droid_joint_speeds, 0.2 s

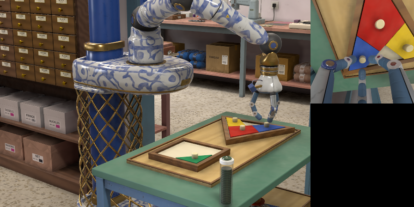R joints -149 -69 -126 88 -64 58 -98, 584 19 68, 0 -1 -100, -77 64 -1, 32, tips 0 -24 146, 21 12 146, -21 12 146. Torso joints 525. Base. Camera 1363 -1556 578, -61 75 -26, 78 63 -1

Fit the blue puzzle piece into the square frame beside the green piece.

[-0.03, -0.06, -0.04, -0.02, -0.05, -0.04, 0.02, 0.83, 0.000, 0.024, 0.000, -0.014, -0.008, 0.001, 0.020, -0.009, 0.000, 0.000, 0.000, 0.000, 0.00]
